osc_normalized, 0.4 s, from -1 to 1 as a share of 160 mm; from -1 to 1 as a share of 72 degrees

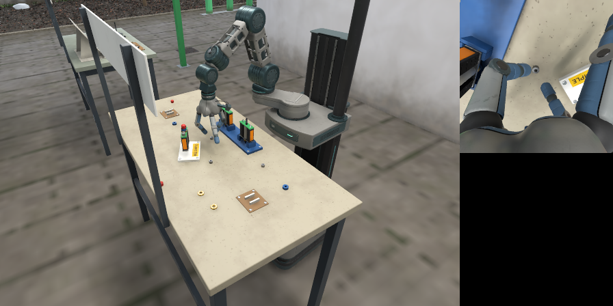R 439 -147 50, 0 0 -100, 93 -36 0, 32, tips 0 -25 158, 124 0 138, 0 25 157, -124 0 138. Base. Camera 1042 829 732, -48 -66 -58, -80 60 -2

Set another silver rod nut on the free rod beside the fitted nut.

[-0.003, -0.002, -0.180, 0.000, 0.000, 0.000, 0.61, 0.000, 0.000, 0.000, 0.000, 0.000, 0.000, 0.000, 0.000, 0.000, 0.000, 0.000, 0.000, 0.000, 0.000, 0.000]
